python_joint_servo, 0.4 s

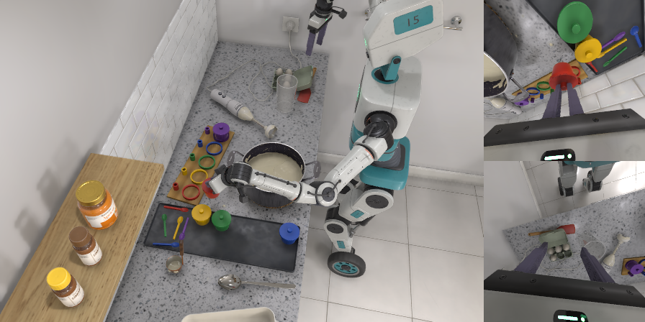R joints 147 45 -111 105 129 -100 75, 372 -215 1194, 7 -2 -100, 32 95 0, 85. L joints 63 60 -25 61 81 -88 -39, 600 517 1057, 55 -30 -78, 49 87 0, 15. Torso joints 365. Base. Camera 211 1375 2320, 19 -60 -77, -96 -29 -1
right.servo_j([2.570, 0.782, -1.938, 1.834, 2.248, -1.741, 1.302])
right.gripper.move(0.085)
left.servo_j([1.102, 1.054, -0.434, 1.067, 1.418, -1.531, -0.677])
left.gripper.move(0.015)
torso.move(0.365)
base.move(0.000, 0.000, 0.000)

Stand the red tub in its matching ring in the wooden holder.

right.servo_j([2.570, 0.783, -1.938, 1.834, 2.249, -1.741, 1.302])
left.servo_j([1.241, 0.842, -0.541, 0.888, 1.151, -1.366, -0.448])
left.gripper.move(0.001)
